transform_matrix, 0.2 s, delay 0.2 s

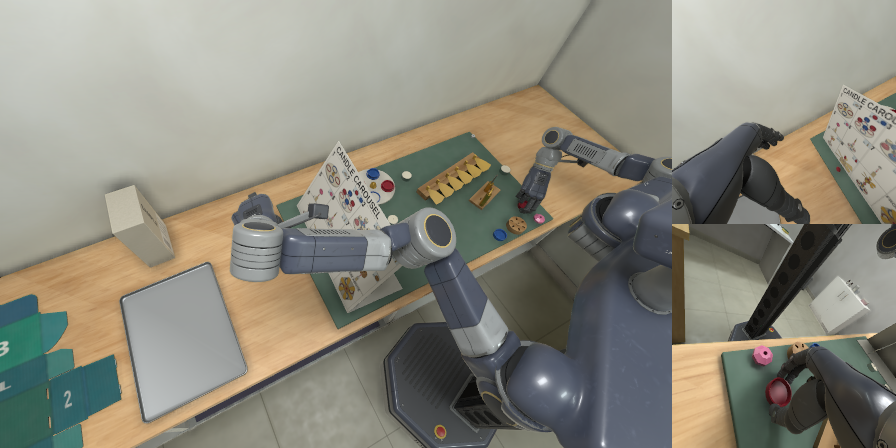R 219 -495 30, 0 0 -100, -37 93 0, 36, tips 15 22 124, 24 73 125, 6 73 125, -10 40 63, -21 39 57. L 601 289 388, 2 -23 -97, -93 35 -10, 96, tips 15 12 123, 21 -106 124, 4 -106 125, -13 -107 122, -28 -104 102. Base. Camera 297 474 981, 32 -40 -86, -74 -67 4
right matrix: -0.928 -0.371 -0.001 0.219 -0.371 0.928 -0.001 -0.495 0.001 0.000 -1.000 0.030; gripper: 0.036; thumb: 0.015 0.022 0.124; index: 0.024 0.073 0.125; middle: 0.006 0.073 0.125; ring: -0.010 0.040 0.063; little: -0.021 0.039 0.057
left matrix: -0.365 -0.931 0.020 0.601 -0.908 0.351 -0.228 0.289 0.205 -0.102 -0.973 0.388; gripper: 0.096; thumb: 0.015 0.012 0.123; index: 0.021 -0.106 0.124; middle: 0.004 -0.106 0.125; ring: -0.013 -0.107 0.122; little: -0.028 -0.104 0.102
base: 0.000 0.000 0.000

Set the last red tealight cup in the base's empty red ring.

right matrix: -0.952 -0.305 0.001 0.229 -0.305 0.952 0.001 -0.488 -0.002 0.000 -1.000 0.085; gripper: 0.021; thumb: 0.016 0.031 0.122; index: 0.023 0.067 0.125; middle: 0.006 0.067 0.124; ring: -0.010 0.040 0.059; little: -0.021 0.041 0.054
left matrix: -0.365 -0.931 0.020 0.601 -0.908 0.351 -0.229 0.289 0.206 -0.101 -0.973 0.388
